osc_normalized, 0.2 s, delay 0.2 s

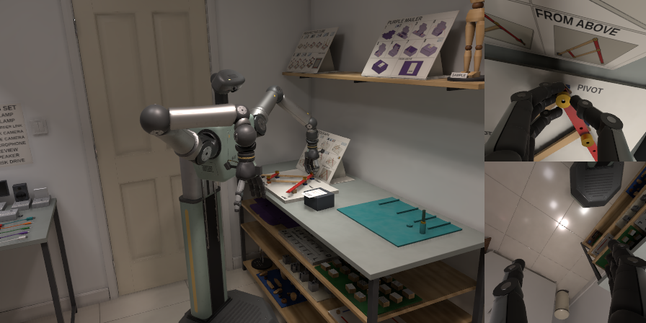R 379 -346 296, 0 -1 -100, 0 100 -1, 126, tips 0 -75 145, 23 74 147, 0 74 147, -23 74 147. L 201 716 71, 0 -1 -100, 85 -52 1, 20, tips 0 16 144, 23 -10 144, 0 -21 147, -23 -10 144. Base. Camera 1055 -1448 800, -51 82 -27, 85 52 -5

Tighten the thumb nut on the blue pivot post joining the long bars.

[0.000, -0.003, -0.001, 0.000, 0.000, 0.000, -1.00, 0.000, 0.000, 0.000, 0.000, 0.000, 0.000, 0.000, 0.000, 0.000, 0.000, 0.000, 0.000, -0.005, -0.005, 0.000, 0.004, -0.004, -0.250, 0.94, 0.000, 0.000, 0.000, 0.000, 0.000, 0.000, 0.000, -0.013, 0.007, 0.000, 0.000, 0.000, 0.000, 0.000, 0.000]
